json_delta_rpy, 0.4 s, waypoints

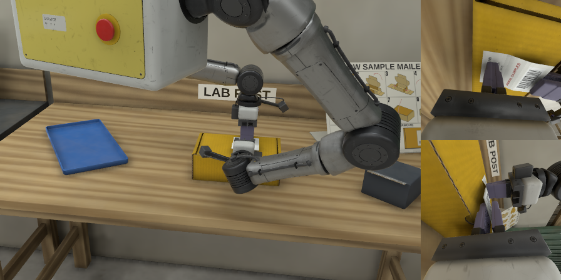R 393 -109 98, 94 35 -7, 7 2 100, 8. L 481 -79 93, 0 0 -100, -94 -35 0, 0. Base. Camera -630 -515 608, 82 41 -41, 46 -89 2

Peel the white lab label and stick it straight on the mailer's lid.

{"right": {"position": {"x": -8.9, "y": -4.6, "z": 0.0}, "rotation": {"roll": -0.1, "pitch": 0.0, "yaw": 0.4}, "grip": 0.12}, "left": {"position": {"x": 0.3, "y": 0.2, "z": -3.5}, "rotation": {"roll": 0.1, "pitch": 0.0, "yaw": 0.8}}, "base": {"forward": 0.2, "left": -0.1, "turn_left": 0.0}}
